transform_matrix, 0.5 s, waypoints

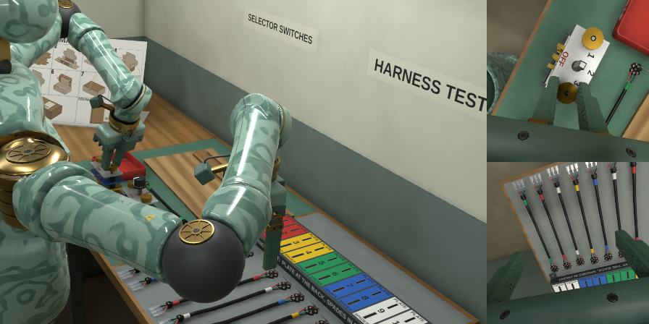R 381 -321 233, 0 0 -100, 0 100 0, 110. L 339 274 127, -13 35 -93, 95 31 -1, 23. Base. Camera -77 -1044 764, 47 78 -41, 87 -49 6
right matrix: -1.000 0.005 0.001 0.381 0.005 1.000 0.003 -0.321 -0.001 0.003 -1.000 0.233; gripper: 0.110
left matrix: -0.288 0.949 -0.126 0.339 0.880 0.315 0.355 0.274 0.376 -0.009 -0.926 0.127; gripper: 0.023
base: 0.000 0.000 0.000

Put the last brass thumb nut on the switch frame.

right matrix: -1.000 0.005 0.001 0.380 0.005 1.000 0.003 -0.321 -0.001 0.003 -1.000 0.234
left matrix: -0.287 0.950 -0.124 0.338 0.881 0.313 0.354 0.273 0.375 -0.007 -0.927 0.123; gripper: 0.019
